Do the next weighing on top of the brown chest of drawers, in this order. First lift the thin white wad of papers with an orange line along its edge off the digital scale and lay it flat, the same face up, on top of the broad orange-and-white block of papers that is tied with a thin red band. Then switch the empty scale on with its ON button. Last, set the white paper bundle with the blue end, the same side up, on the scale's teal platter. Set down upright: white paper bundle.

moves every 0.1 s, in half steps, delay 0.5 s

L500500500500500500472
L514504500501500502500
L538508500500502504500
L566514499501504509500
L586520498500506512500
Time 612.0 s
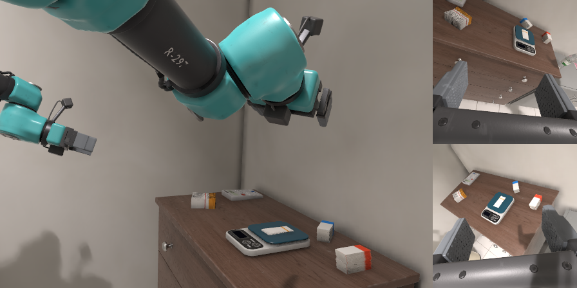C508 R537509400539535585589511455094 L420542491591532528536476410094

L598524498501506513500
L602524500501506513500
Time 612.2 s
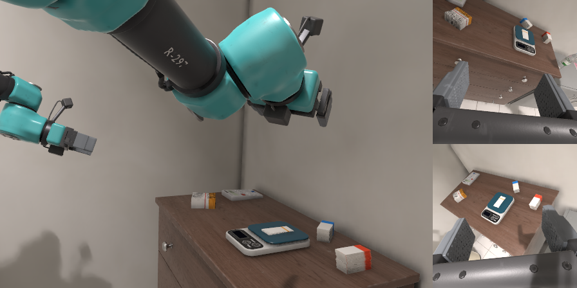C508 R537509400539535585589511455094 L421542491591532528536476410087

L608526498502508515500
L605524498502508515500
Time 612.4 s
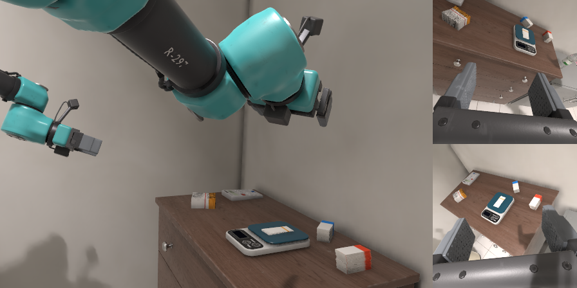C508 R537509400539535585589511455094 L426543491590534527536477409069

L608524498501506513500
L606524500503506512500
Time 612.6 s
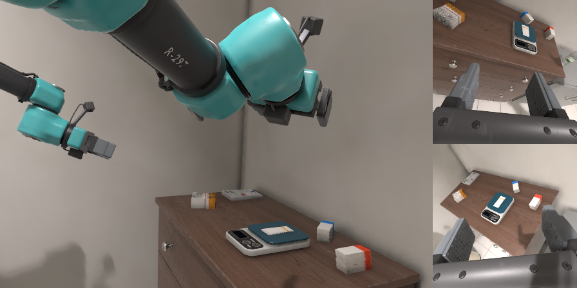C508 R537509400539535585589511455094 L436546491589538525534479408066

L606526500503506512500
L605524498502506515500
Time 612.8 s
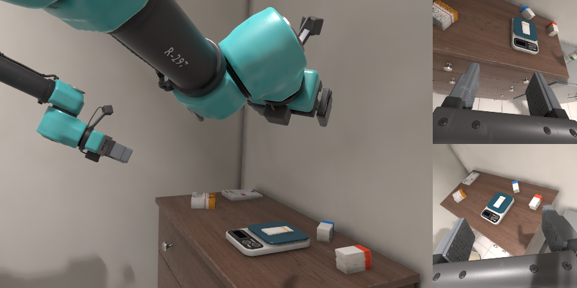C508 R537509400539535585589511455094 L447548491587543523533481408066

L605524498502506515500
L606524500501506513500
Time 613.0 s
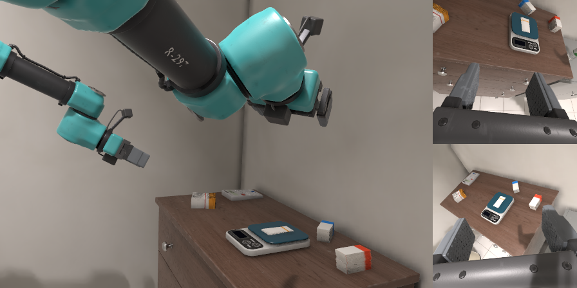C508 R537509400539535585589511455094 L459551491585548520531484406066

L604526501501506513500
L604526501501506513500
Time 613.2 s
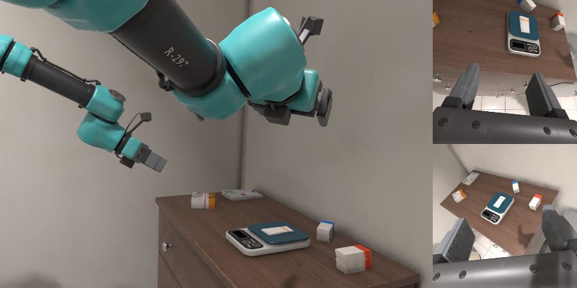C508 R537508400539535585589511455094 L473554491583553518529487405066

L604526501501506513500
L604526501502506515500
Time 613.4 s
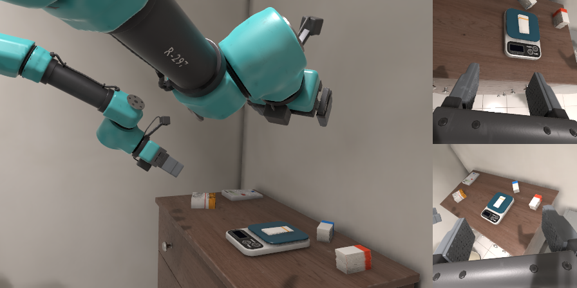C508 R537508400539535585589511455094 L482556491581556517528489405066

L600524501504506514500
L603526502503506512500
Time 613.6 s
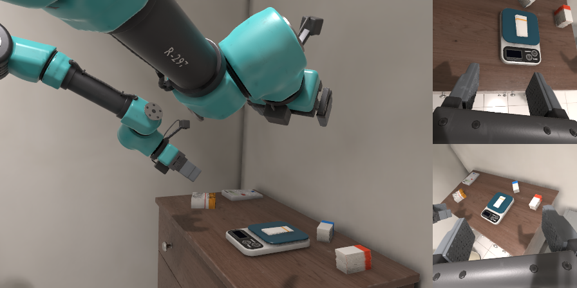C508 R537508400539535585589511455094 L497560491577562515525491404066

L604526501501506513500
L605526502501506513500
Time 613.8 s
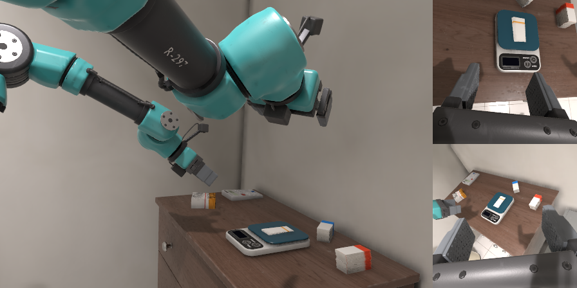C508 R537509400539535585589511455094 L508562491574566513523492403066

L600526501501506513500
L594524500503506512500
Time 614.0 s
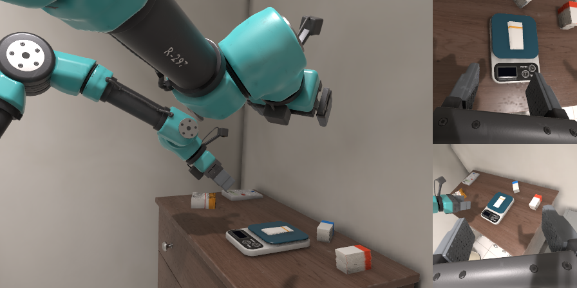C508 R537509400539535585589511455094 L519565491571569512521495402066

L575518500502506511500
L557514500501504506500
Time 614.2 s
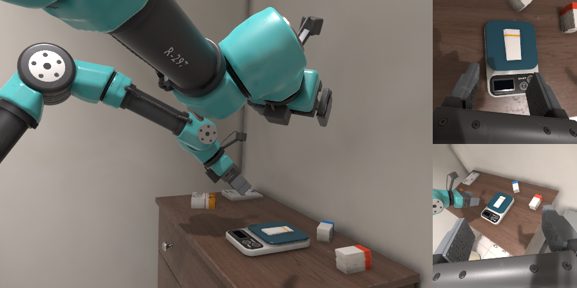C508 R537509400539535585589511455094 L531568490568573511519496402066

L533506500502502503500
L514504500501500502500
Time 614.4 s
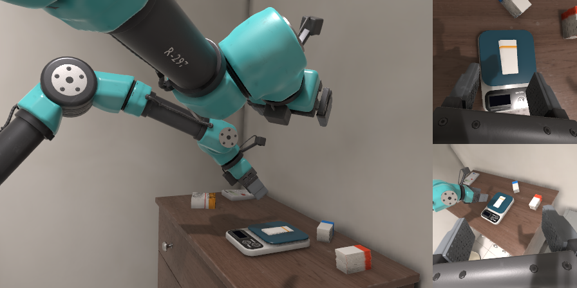C508 R537508400539535585589511455094 L539570491565576510518497402066

hold
hold
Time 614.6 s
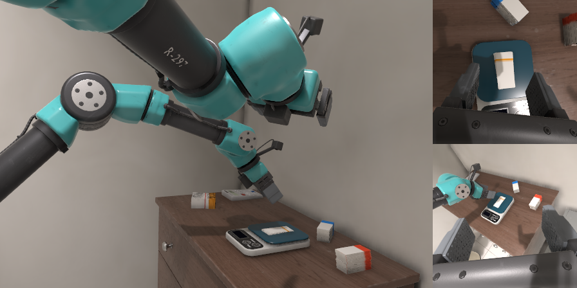C508 R537508400539535585589511455094 L549572491561579509515499401066

L500504500500500500496
L499524498
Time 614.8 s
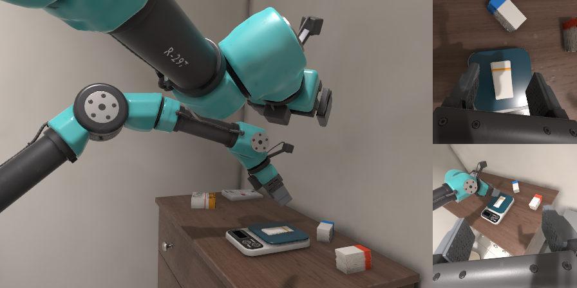C508 R537509400539535585589511455094 L555573491559580508514500401066

L500550496500502500500
L499566494
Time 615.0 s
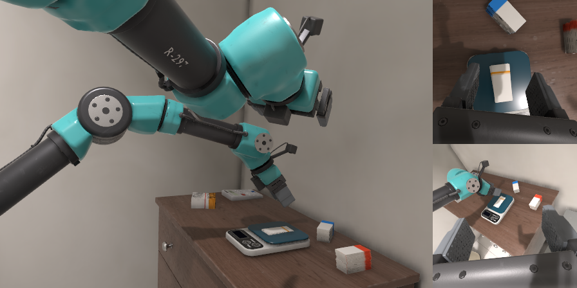C508 R537509400539535585589511455094 L555573491559580508514500401066

L499570494500502500500
L500558496
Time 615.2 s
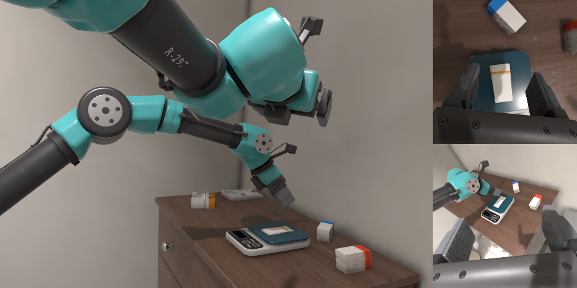C508 R537509400539535585589511455094 L555574491559580508514500401062

L499544498
L499528498
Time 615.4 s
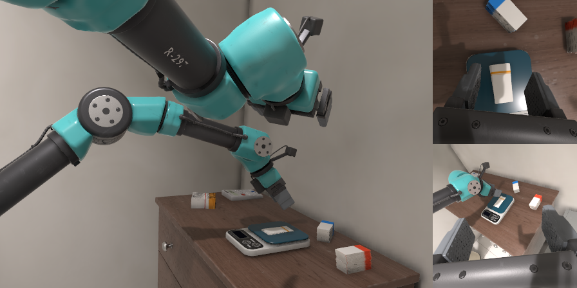C508 R537509400539535585589511455094 L555579490559580508514500401062

L500516500
L500506500
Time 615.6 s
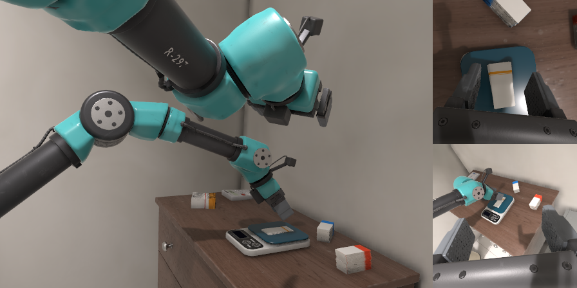C508 R537509400539535585589511455094 L555586490559580508513500401062

hold
L500502500500500500466
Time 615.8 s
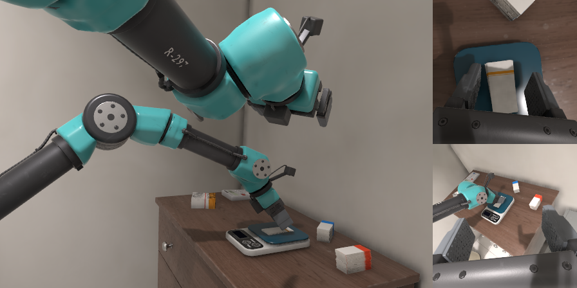C508 R537509400539535585589511455094 L555590489559580508513500401062

hold
hold
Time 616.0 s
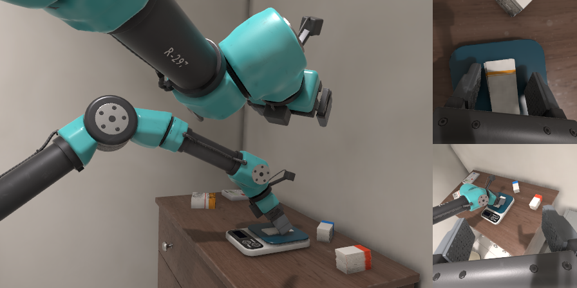C508 R537509400539535585589511455094 L555593489559580508513500401062

hold
L500502500
hold
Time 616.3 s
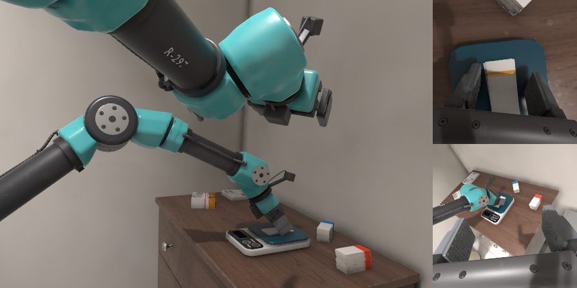C508 R537509400539535585589511455094 L555593489559580508513500401062

hold
hold
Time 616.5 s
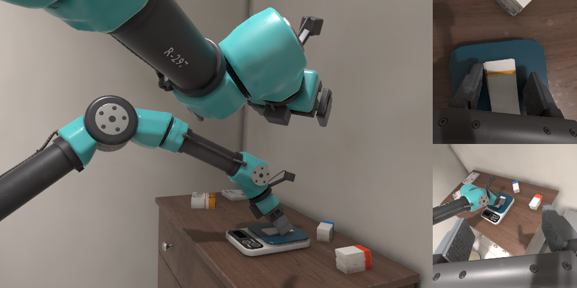C508 R537509400539535585589511455094 L555593489559580508513500401049

L498478501
L496454505
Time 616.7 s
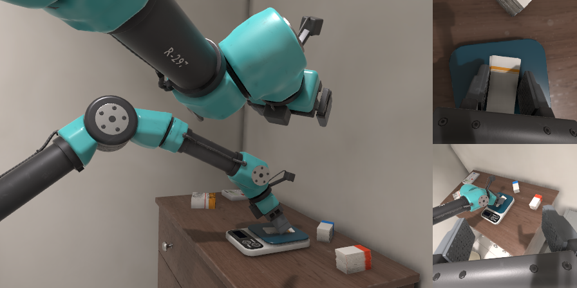C508 R537509400539535585589511455094 L555593489559580508513500401042

L479438520
L462440541500502500500
L443454560
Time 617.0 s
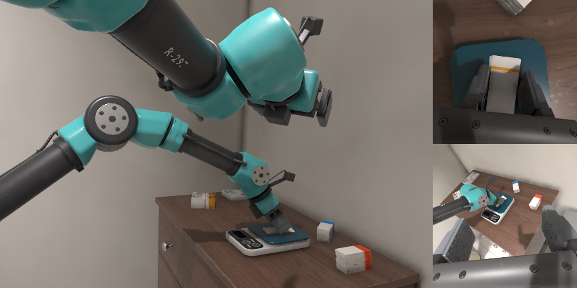C508 R537509400539535585589511455094 L555593489559580508513500401042

L432476569498502501500
L425488573
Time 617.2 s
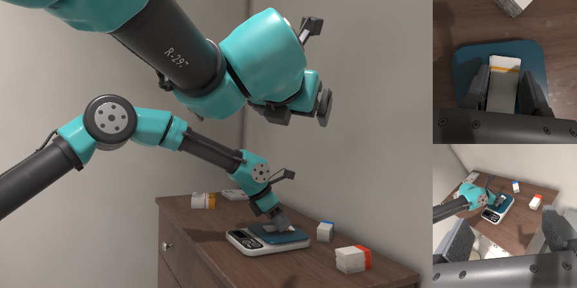C508 R537509400539535585589511455094 L555588490559580508513500401042

L425492573500502500500
L426494575500502500500
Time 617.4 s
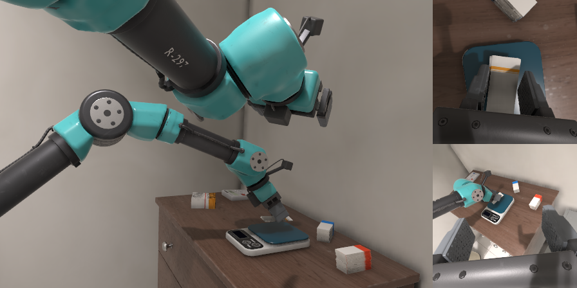C508 R537509400539535585589511455094 L552583492559580508513500401042

L426494575500502500500
L427494572
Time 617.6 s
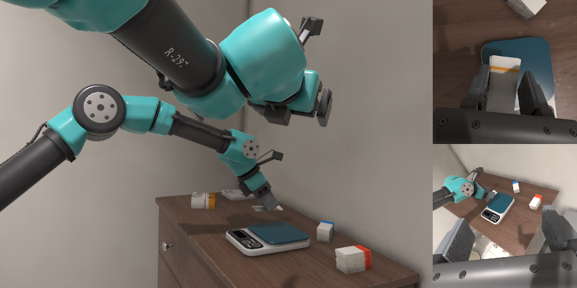C508 R537509400539535585589511455094 L543579501560580507512500401042

L426494575500502500500
L426496575
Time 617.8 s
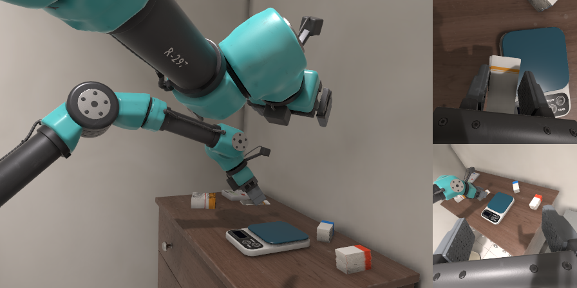C508 R537509400539535585589511455094 L537578507560580507511500401042

L426494575500502500500
L430494570500502500500
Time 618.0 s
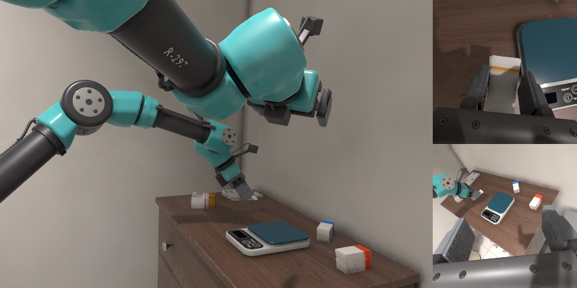C508 R537509400538535585589511455094 L529578515560580506510500401042

L440496562
L451496550501502502500
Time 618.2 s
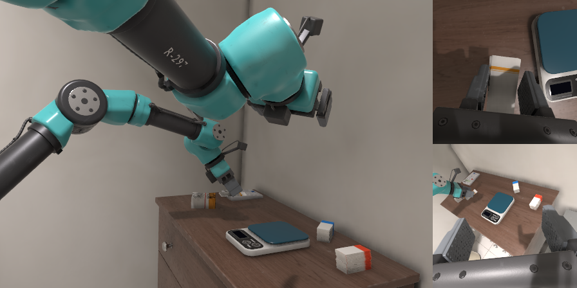C508 R537509400538535585589511455094 L521577523560580506510500400042

L464496537
L481500519
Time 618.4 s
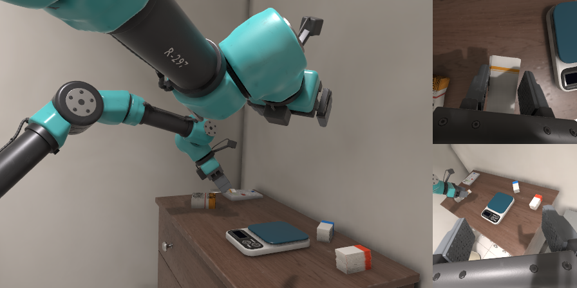C508 R537509400539535585589511455094 L513576531560580505509500400042

hold
hold
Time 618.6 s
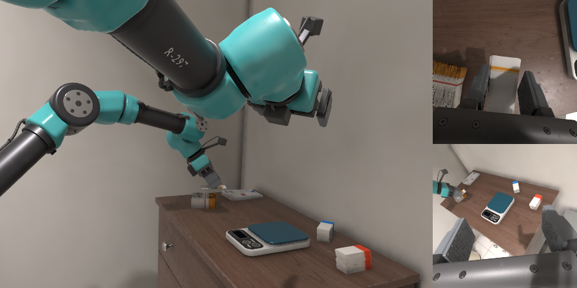C508 R537509400539535585589511455094 L504576540560580505508500400042

hold
L502510522
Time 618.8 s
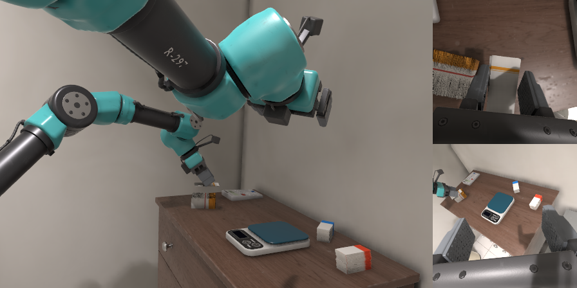C508 R537509400539535585589511455094 L500575544560580505507500400042

L501520547
L502532567
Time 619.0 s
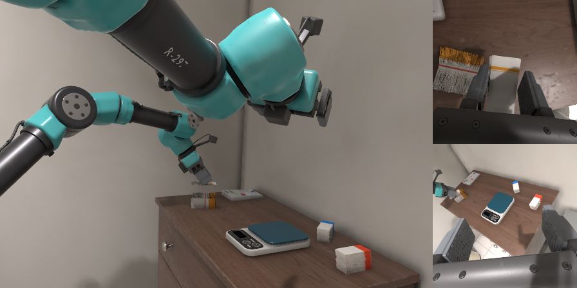C508 R537509400539535585589511455094 L499575545560580505507500400042

L503534576499500498500
L503540569
L501540554
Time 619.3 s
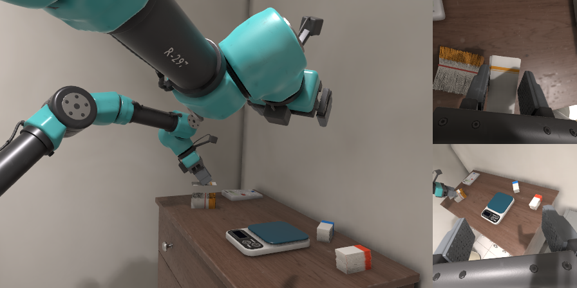C508 R537509400539535585589511455094 L499575545560580505507500400042

L501540532
L501538516
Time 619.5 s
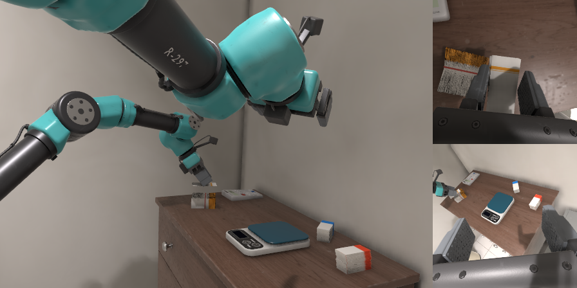C508 R537509400539535585589511455094 L499578551559580505507500400042

L501524506
L499514503
